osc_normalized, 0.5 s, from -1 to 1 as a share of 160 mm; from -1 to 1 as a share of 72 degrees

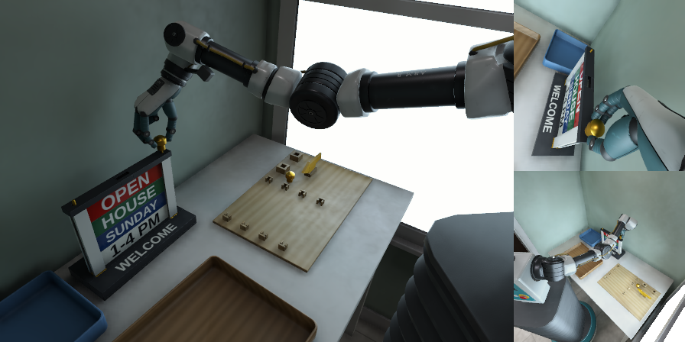R 573 -523 266, 0 1 -100, 88 48 0, 23, tips 15 26 124, 24 65 125, 6 65 125, -10 42 58, -21 39 54. Base. Camera 438 218 698, -11 -81 -58, -99 11 3

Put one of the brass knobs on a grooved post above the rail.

[0.003, -0.005, -0.045, 0.000, 0.000, 0.000, 0.82, 0.000, 0.000, 0.000, 0.000, 0.000, 0.000, 0.000, 0.000, 0.000, 0.000, 0.000, 0.000, 0.000, 0.000, 0.000, 0.000, 0.000, 0.000]
